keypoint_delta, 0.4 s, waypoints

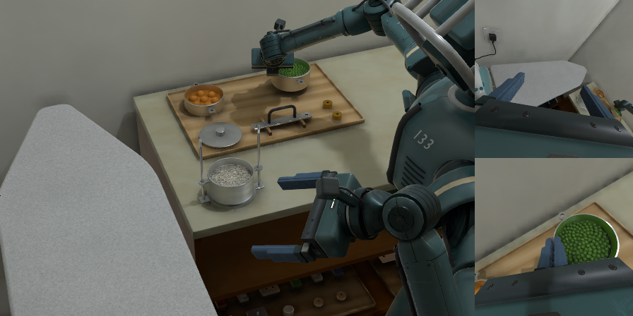R 69 1123 1904, 1 68 73, 100 1 -2, 4. L 36 749 849, -81 40 43, 34 -28 90, 110. Base. Camera 1199, -1 60 80, 100 2 0

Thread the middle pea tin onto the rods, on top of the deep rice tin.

R514460437463499492453498502 L501500499 B500500500
